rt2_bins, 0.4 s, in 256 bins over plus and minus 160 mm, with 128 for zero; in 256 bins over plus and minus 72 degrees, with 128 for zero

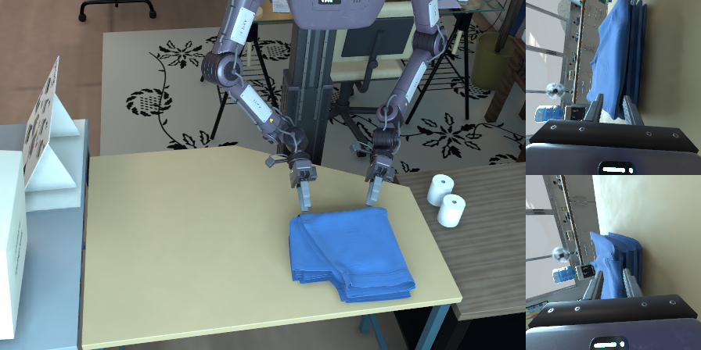R 471 -126 84, 90 0 -43, -43 0 -90, 36. L 471 74 85, 84 -38 -39, -42 0 -91, 36. Base. Camera 1635 -489 1363, -71 14 -69, 15 99 5

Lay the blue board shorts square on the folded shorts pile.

0 115 128 132 128 128 128 161 115 128 132 128 128 128 166 128 128 128
